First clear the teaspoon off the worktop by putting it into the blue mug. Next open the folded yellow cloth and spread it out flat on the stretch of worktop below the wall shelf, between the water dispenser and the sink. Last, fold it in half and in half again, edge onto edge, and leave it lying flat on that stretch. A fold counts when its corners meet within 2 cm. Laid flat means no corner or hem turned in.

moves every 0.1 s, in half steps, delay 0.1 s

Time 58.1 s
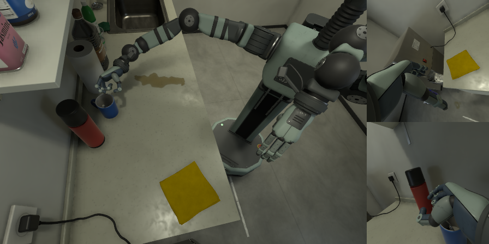C561 R440643360517539409404485475015t514520590i514559591m505537562r492534555e517608429 L563605296501600500560500580081t513510603i518411604m503411605r489410602e646553333

R574488467507472520500 L502538492500506500500
R572488467507472520500 L500538492500506500500
R573490465509470521500 L498538491500506500500
R573490465509470521500 L498538491500506502500
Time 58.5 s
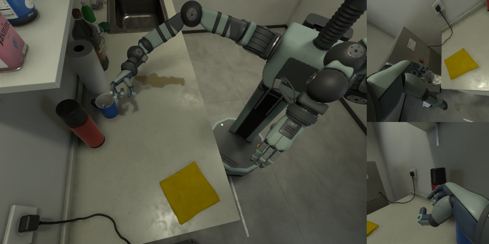C561 R455642352529548417415473455015t514520590i514559591m505537562r492534555e518601428 L562613294500600500564500577081t513510603i518411604m503411605r489410602e647555328

R571492464507472520500 L500538492500506502500
R571492464507472520500 L500540492500506500500
R569496462507470520500 L500538494500508500500
R566500459509470521500 L500538494500508500500
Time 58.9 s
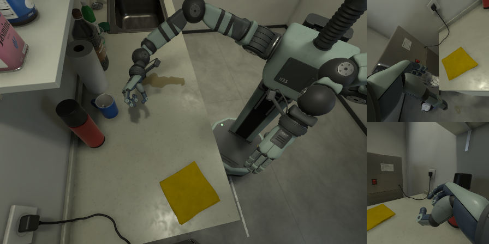C561 R468641345537556426429465438015t514520590i514559591m505537562r492534555e519594424 L561620293500600500567500575081t513510603i518411604m503411605r489410602e646557324

R563504456509472521500 L500538492500506502500
R561506454507472520500 L500540492500506502500
R559510453507470520500 L500542492500506502500
R555514452507470522500 L499542489500506500500
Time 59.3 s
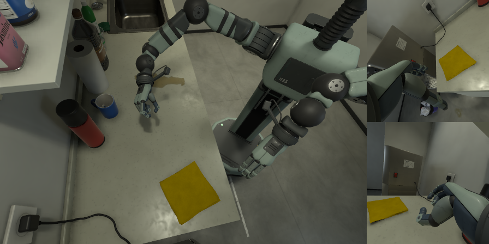C561 R481642336542567438450460423015t514520590i514559591m505537562r492534555e520589415 L560629291500600500571500571081t513510603i518411604m503411605r489410602e645560320

R552518449507472522500 L498540491500506500500
R549520446507472520500 L498540491500506500500
R547522444509472521500 L500542492500508502500
R547526444509472521500 L500542492500508502500
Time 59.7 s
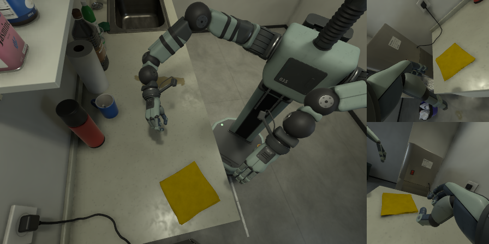C561 R493647324542578453478459412015t514520590i514559591m505537562r492534555e521589404 L559640288500600499574500567081t513510603i518411604m503411605r489410602e643564316

R549526444507472520500 L500542492500506500500
R549524446507472520500 L498542491500506500500
R547524444507472522500 L498542491500506502500
R547526444507472522500 L498540491500506502500e489532477
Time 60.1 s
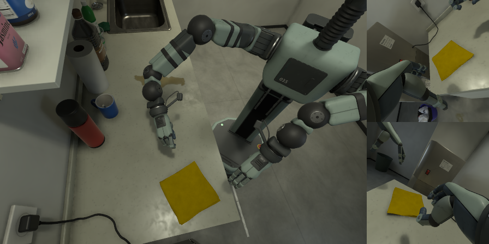C561 R502653312537587467504463407015t514520590i514559591m505537562r492534555e523592391 L558649286500600499578501563081t513510603i518411604m503411605r489410602e641568312

R549526444509472521500 L500540492500506500500
R549526444509472521500 L500542492500508500500
R547526446507472520500 L500542492500508502500
R549526446507472520500 L498540491500506502500
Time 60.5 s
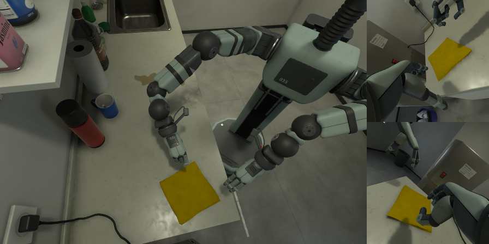C561 R511660299529594480529472408015t514520590i514559591m505537562r492534555e528598378 L557658284499600499581501559081t513510603i518411604m503411605r489410602e639574308

R549526444507470522500 L498540491500506500500
R549526444507470522500 L499542489500506500500
R549526446507472522500 L500542492500506500500
R549526444507474522500 L498542491500508502500
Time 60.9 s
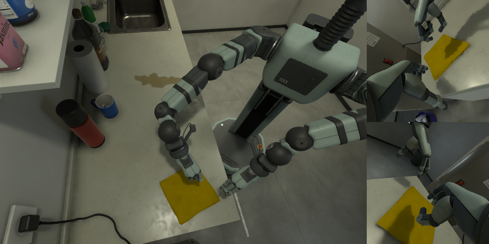C561 R520666287517598491552483416015t514520590i514559591m505537562r492534555e533610367 L556668282499600500584501555081t513510603i518411604m503411605r489410602e637580305

R546522450505476520500 L500538492498506501500
R541518459506478518500 L502532492500506500500
R535514470504480516500 L501524496500504500500
R524508487 L500512498
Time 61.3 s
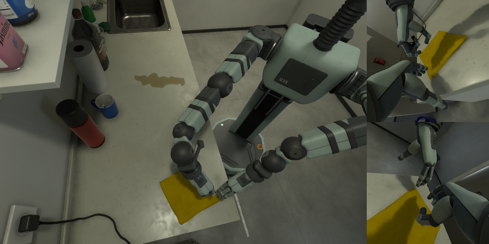C561 R528671276504600498567496426015t514520590i514559591m505537562r492534555e543622357 L555675280499600499586501551081t513510603i518411604m503411605r489410602e635585302

hold
hold
R502496507500500500500
hold
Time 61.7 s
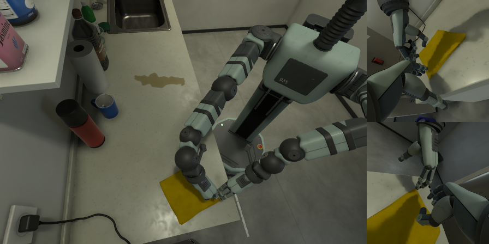C561 R529672275502600498569497428015t514520590i514559591m505537562r492534555e547624354 L555677280499600499586502551081t513510603i518411604m503411605r489410602e635587302

hold
hold
R504498507
hold
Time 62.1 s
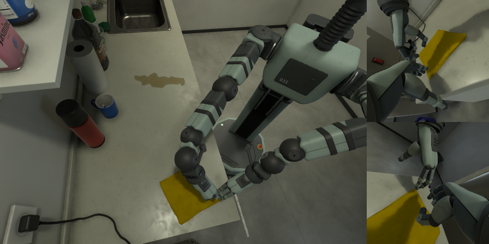C561 R529672275502600499569497428015t514520590i514559591m505537562r492534555e547623354 L555677279499600499586502551081t513510603i518411604m503411605r489410602e635587302

L503498503
hold
hold
hold
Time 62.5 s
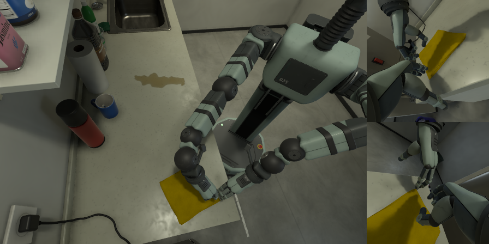C561 R529672275502600499569497428015t514520590i514559591m505537562r492534555e547623354 L555677280499600499586502551081t513510603i518411604m503411605r489410602e635587302

Rt500499502i500502503m500500502r500500501
Rt500494508i499509510m499501513r500499507
Rt501482513i501521513m498516532r499501524
Rt501475511i502523509m498542539r498525543
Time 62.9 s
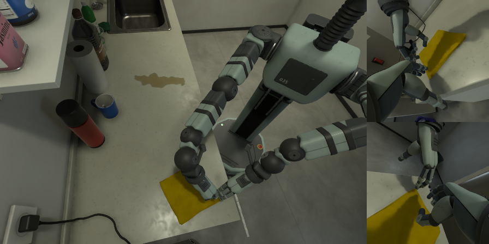C561 R529672275502600499569497428022t514516596i513565599m505536571r492532560e547623354 L555677280499600499586502551081t513510603i518411604m503411605r489410602e635587302

Rt499477504i504517502m499549527r498550539
Rt498487499i503507500m500532510r499549521
Ri502505499m500517500
Rm500508500r500514498
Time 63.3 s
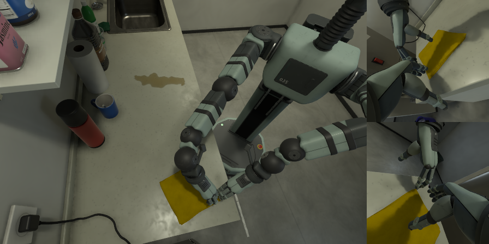C561 R529672275502600499569497428080t514492604i517587605m503582606r490575604e547623354 L555677280499600499586502551081t513510603i518411604m503411605r489410602e635587302

Rt499499500m500505500r500508498
hold
hold
R507510504500502502500t500506502i500499501m500499500r500499500 L503512497498502500500
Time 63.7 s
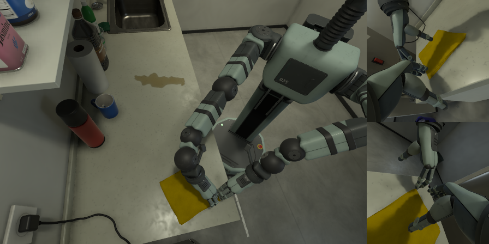C561 R529672275502600499569497428080t512489603i518588605m503589605r490590602e547623354 L555677280499600499586502551081t513510603i518411604m503411605r489410602e635587302

R510522502500504502500t500509501i500495501m500495500r500495500e500506500 L504526491494502499500
R510526501500504502500t500511501i500492501m500492500r500491500e500504500 L505534487493500496500
R508520500500504500500t500511500i500490500m500490500r500490500e504502499 L505530487495500497500
R508512502t500510500i500490500m500490500r500489500e506502500 L503518495
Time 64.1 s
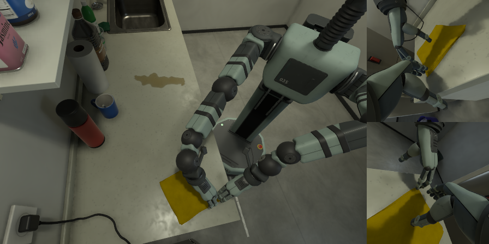C561 R530676274501600499568498426069t512500605i517581606m503583605r490583602e547624354 L556682277501600496587502550081t513510603i518411604m503411605r489410602e633590302

Rt500510500i500490500m500489500r500489500e504504499 L502504499498500500500
Rt500511500i500490500m500489500r500489500e502506499
Rt500504500i500490500m500489500r500489500e502504500
Rt500503500i500496500m500495500r500495500e502504499
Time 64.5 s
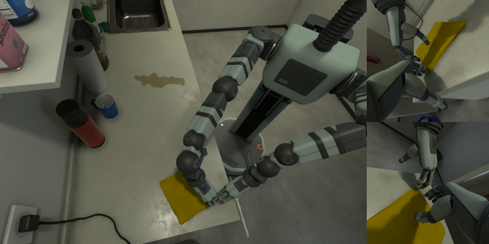C561 R530678273502600499567498426047t512511605i517570606m503571606r490570602e548624354 L556684276501600494587502550081t513510603i518411604m503411605r489410602e633592302

Rt500503500i500496500m500495500r500496500e504504501
Re504504501
R506498508m500498499e503506503
Rt501509498i500494499m500496499e504508501
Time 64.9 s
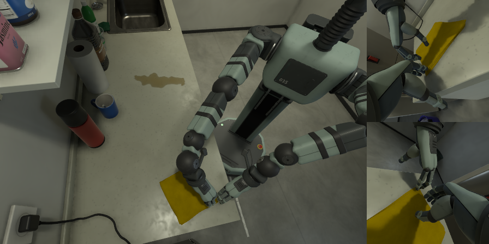C561 R530678273502600499567498426035t512515605i517563606m503563606r490564602e548624354 L556684277501600495587502550081t513510603i518411604m503411605r489410602e632591302

Rt500501500i500499500m500499500
Rt500499500i500501500
hold
Rm500501500
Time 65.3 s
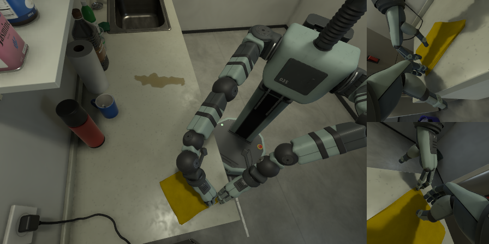C561 R530678274502600499567498426032t513517604i517562605m503562605r490563602e548624354 L556684277501600494587502550081t513510603i518411604m503411605r489410602e632591302

L503502503
L503506503
L502510500
L502510500
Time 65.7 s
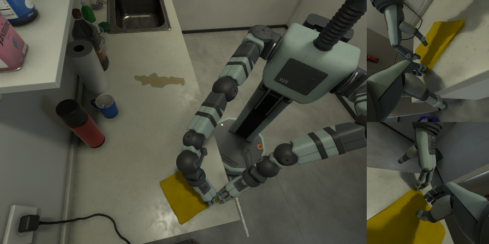C561 R530677274502600499567498426033t512516605i517562605m503563605r490563602e548624354 L556685277501600494587502550081t513510603i518411604m503411605r489410602e632592301

L502508500
L504506501
L503506503
hold
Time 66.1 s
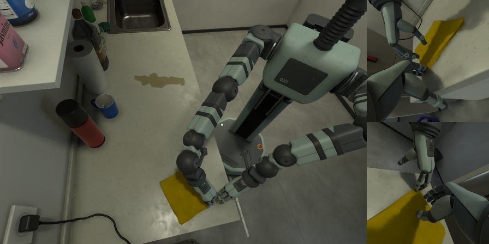C561 R530677274502600499567498426033t512516605i517562605m503563605r490563602e548624354 L556686277500600494587503550081t513510603i518410604m503410605r489410602e632593301

hold
hold
R514510501500502502500
R521520499e503508497
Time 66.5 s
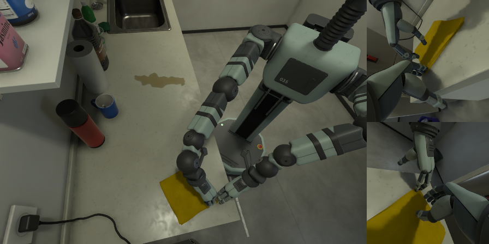C561 R530678274501600498567498426033t512516605i517562605m503563605r490563602e548624354 L556686277500600494587503550081t513510603i518410604m503410605r489410602e632593301

R518524501e509520496
R512522503e509522496 Li500501501
R507512504e507514498
Re504508499
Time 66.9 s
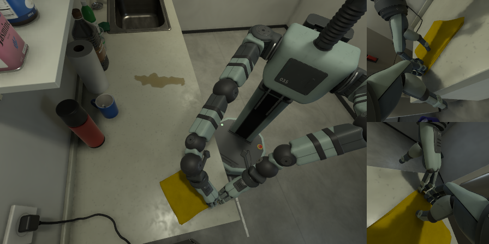C561 R533683273501600498567498426033t512516605i517562605m503563605r490563602e548626354 L556686277500600494587503550081t513510603i518411604m503410605r489410602e632593301

hold
hold
Lm501501501
hold
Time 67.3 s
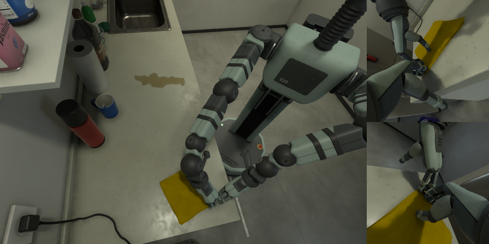C561 R533683273501600498567498426033t512516605i517562605m503563605r490563602e549627354 L556686276500600494587503550081t513510603i518411604m503410605r489410602e632593301

R502498507
R500500508 Lm500501500
hold
hold
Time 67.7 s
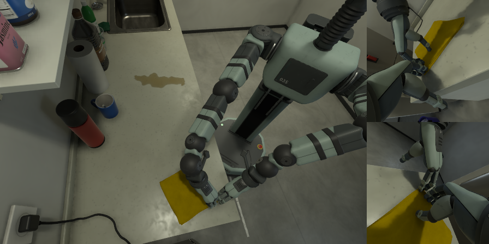C561 R532683273501600498567498426033t512516605i517562605m503563605r490563602e549627354 L556686276500600494587503550081t513510603i518411604m503410605r489410602e632593301

hold
hold
R504500507
R504504507
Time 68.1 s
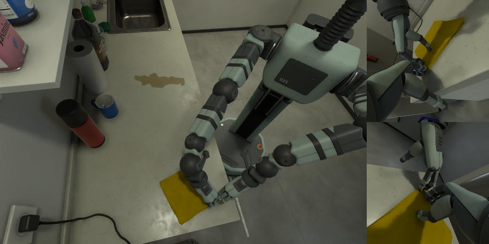C561 R532683273501600498567498426033t512516605i517562605m503563605r490563602e549627354 L556686276500600494587503550081t513510603i518411604m503410605r489410602e632593301

R505504505 Li500499500
R505504505
R505504505
Rt500503500i500497500m500498500r500498500
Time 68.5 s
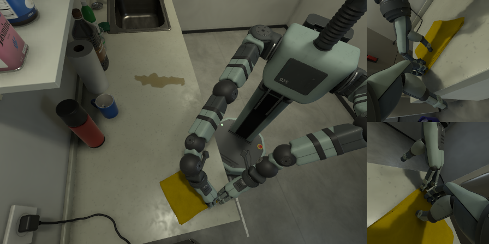C561 R532684273501600498567498425033t512516605i517562605m503563605r490563602e549628354 L556686276500600494587503550081t513510603i518410604m503410605r489410602e632593301

R502500507t500505500i500495500m500495500r500495500
R499500510i500495500
R499500510t500505500i500495500m500495500r500495500
R499500510t500505500i500495500m500495500r500495500
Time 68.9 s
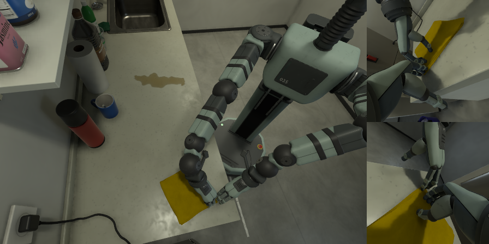C561 R532685274501600498567498426025t513520605i517558605m503558605r490559602e549628354 L556686277500600494587503550081t513510603i518410604m503410605r489410602e632593301

R499500512t500504500i500495500m500495500r500495500 Li501501501
R499500512t500505500i500494500m500495500r500495500
R499500510t500504500i500494500m500495500r500495500
R499500510t500504500i500494500m500495500r500495500
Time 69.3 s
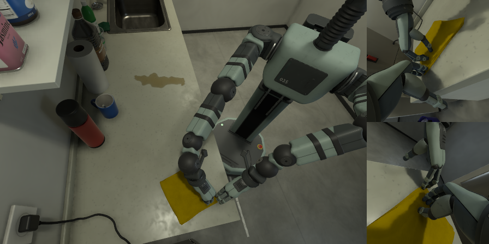C561 R531685275501600498567498425014t512526605i517552606m503553605r490553602e547626355 L556686276500600494587503550081t513510603i518411604m503410605r489410602e632593301

R499500510t500504500i500493500m500495500r500495500 Li500501500
R499500510t500505500i500493500m500495500r500495500
R499500510t500505500i500492499m500494500r500495500
R499500510t500505500i500492498m500494500r500495500
